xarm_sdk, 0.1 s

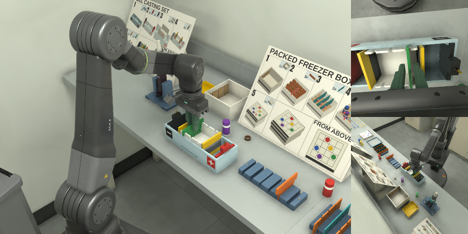R 515 -65 86, -1 -1 -100, 30 95 -1, 17. Camera -369 -595 906, 66 45 -60, 52 -85 -6
arm.set_servo_cartesian([514.8, -64.5, 86.1, -179.4, -0.1, 162.4])
arm.set_gripper_position(130)

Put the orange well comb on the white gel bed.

arm.set_servo_cartesian([514.2, -69.7, 112.5, -179.4, 0.0, 162.4])
arm.set_gripper_position(184)
